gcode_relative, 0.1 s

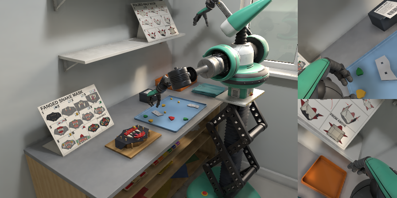R 508 -334 570, 0 0 -100, 99 10 0, 96, tips 15 -12 123, 21 106 124, 4 106 125, -13 107 122, -28 104 102. L 404 319 125, 1 -1 -100, -99 -13 -1, 24, tips 15 -27 124, 24 -66 125, 6 -66 125, -10 -40 66, -22 -39 60. Base. Camera -637 1414 827, 65 -65 -40, -71 -70 -2

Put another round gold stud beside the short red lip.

T2 G91 G1 X4.7 Y-21.1 Z-9.8 A0.0 B0.0 C0.0 S23.9
